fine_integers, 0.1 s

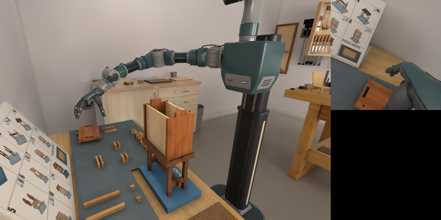R 694 -336 122, 10 22 -97, 99 -10 7, 96, tips 15 -12 123, 24 105 124, 6 106 126, -10 40 66, -21 39 60. Base. Camera 788 511 418, -49 -81 -32, -86 52 2
69382,-33590,12164,-22353,-20397,-3327,9600,1540,-1183,12312,2378,10530,12446,607,10625,12560,-997,3994,6604,-2102,3869,5961,0,0,0

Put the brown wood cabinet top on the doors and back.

70739,-36531,8626,-22132,-20070,-2798,9600,1533,-1198,12344,2377,10545,12453,582,10623,12553,-1003,3979,6566,-2067,3861,5970,-12,-18,1
